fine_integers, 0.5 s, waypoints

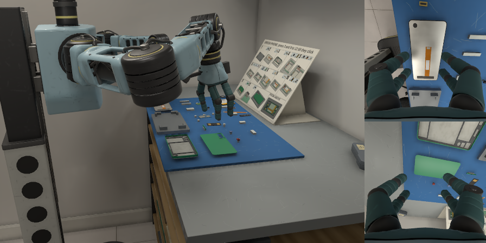R 402 -281 139, 18 0 -98, 0 100 0, 65, tips 19 -41 131, 19 41 131, -19 40 131, -19 -40 131. L 398 214 57, 0 0 -100, 99 -17 0, 57, tips 19 37 131, 19 -37 131, -19 -37 131, -19 37 131. Base. Camera 2 -1026 401, 35 88 -33, 93 -37 -1
40157,-28123,13899,-4,29653,29,6523,1869,-4085,13055,1857,4058,13144,-1857,4046,13102,-1857,-4041,13104,39809,21448,5707,-24053,-20207,68,5705,1873,3658,13092,1857,-3667,13116,-1857,-3694,13093,-1857,3676,13064,0,0,0

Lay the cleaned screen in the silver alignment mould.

40174,-28112,13893,-4,29659,39,6486,1869,-4067,13055,1857,4104,13172,-1857,4060,13106,-1857,-4073,13104,39925,21199,2753,-24160,-20117,29,5745,1873,3678,13094,1857,-3701,13118,-1857,-3727,13095,-1857,3710,13066,9,13,-6
